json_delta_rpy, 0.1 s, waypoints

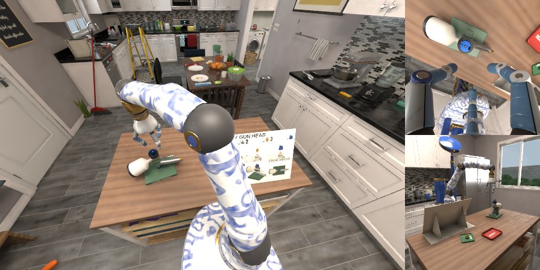R 464 283 289, 3 -6 -100, 5 -100 6, 64, tips 0 -40 146, 34 20 147, -34 20 147. Base. Head -10 45. Camera 20 137 745, 70 -12 -71, -17 -98 0

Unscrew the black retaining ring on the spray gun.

{"arm": {"position": {"x": 8.1, "y": 12.0, "z": -11.2}, "rotation": {"roll": 0.8, "pitch": 0.0, "yaw": -6.4}, "thumb": {"thumb_x": 0.0, "thumb_y": 0.2, "thumb_z": 0.0}, "index": {"index_x": 0.2, "index_y": -0.1, "index_z": -0.7}, "middle": {"middle_x": -0.2, "middle_y": -0.1, "middle_z": -0.8}}, "base": {"forward": 0.1, "left": -0.7, "turn_left": 0.0}}
